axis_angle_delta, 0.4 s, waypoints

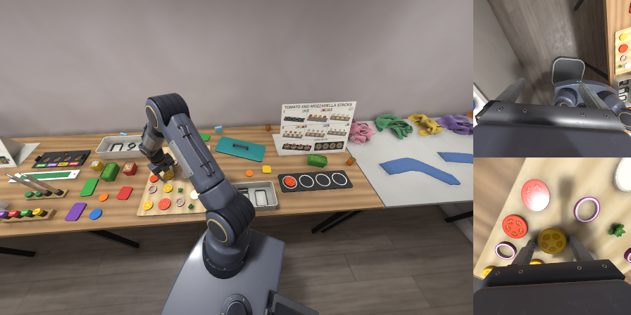R 499 -373 795, 0 0 -100, -42 -91 0, 71. L 335 271 1249, 0 0 -100, 0 -100 0, 110. Base. Head -70 52. Camera -2 -71 1523, 21 -58 -79, -94 -34 0

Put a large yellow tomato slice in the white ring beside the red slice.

right position: 0.0 -0.1 -0.4; rotation: -0.35 -0.94 0.01 0.1
left position: 0.0 0.0 0.0; rotation: -0.34 -0.93 -0.09 0.1
base: 0.0 0.0 0.0
head: 0.1 -0.1
